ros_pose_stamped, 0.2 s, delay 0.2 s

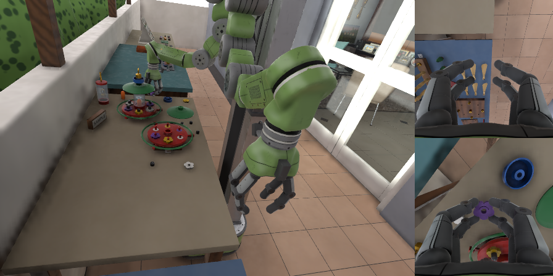R 351 -387 51, 0 0 -100, -78 63 0, 17, tips 19 -16 146, 18 17 146, -18 17 146, -18 -17 146. L 134 654 269, 0 0 -100, -100 3 0, 36, tips 18 26 146, 18 -26 146, -18 -26 146, -18 26 146. Base. Camera 333 938 611, -22 -81 -54, -97 18 13
right_pose: {position: {x: 0.3506, y: -0.3875, z: 0.0509}, orientation: {x: 0.430, y: -0.903, z: 0.000, w: 0.001}}
right_gripper: {position: 0.0168}
right_thumb: {thumb_x: 0.0190, thumb_y: -0.0161, thumb_z: 0.1457}
right_index: {index_x: 0.0184, index_y: 0.0167, index_z: 0.1457}
right_middle: {middle_x: -0.0184, middle_y: 0.0166, middle_z: 0.1455}
right_ring: {ring_x: -0.0184, ring_y: -0.0171, ring_z: 0.1457}
left_pose: {position: {x: 0.1340, y: 0.6543, z: 0.2692}, orientation: {x: 0.696, y: -0.718, z: 0.000, w: 0.001}}
left_gripper: {position: 0.0357}
left_thumb: {thumb_x: 0.0184, thumb_y: 0.0257, thumb_z: 0.1464}
left_index: {index_x: 0.0184, index_y: -0.0259, index_z: 0.1464}
left_middle: {middle_x: -0.0184, middle_y: -0.0259, middle_z: 0.1464}
left_ring: {ring_x: -0.0184, ring_y: 0.0259, ring_z: 0.1464}
base: {forward: 0.0000, left: 0.0000, turn_left: 0.000}

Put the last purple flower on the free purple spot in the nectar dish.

right_pose: {position: {x: 0.3508, y: -0.3877, z: 0.1242}, orientation: {x: 0.430, y: -0.903, z: 0.000, w: 0.001}}
right_gripper: {position: 0.0020}
right_thumb: {thumb_x: 0.0187, thumb_y: -0.0046, thumb_z: 0.1414}
right_index: {index_x: 0.0184, index_y: -0.0001, index_z: 0.1386}
right_middle: {middle_x: -0.0184, middle_y: -0.0001, middle_z: 0.1386}
right_ring: {ring_x: -0.0184, ring_y: 0.0008, ring_z: 0.1385}
left_pose: {position: {x: 0.1338, y: 0.6546, z: 0.2690}, orientation: {x: 0.696, y: -0.718, z: 0.001, w: 0.000}}
left_gripper: {position: 0.0361}
left_thumb: {thumb_x: 0.0184, thumb_y: 0.0258, thumb_z: 0.1464}
left_index: {index_x: 0.0184, index_y: -0.0258, index_z: 0.1466}
left_middle: {middle_x: -0.0184, middle_y: -0.0258, middle_z: 0.1466}
left_ring: {ring_x: -0.0184, ring_y: 0.0257, ring_z: 0.1465}
base: {forward: -0.0001, left: 0.0001, turn_left: 0.000}
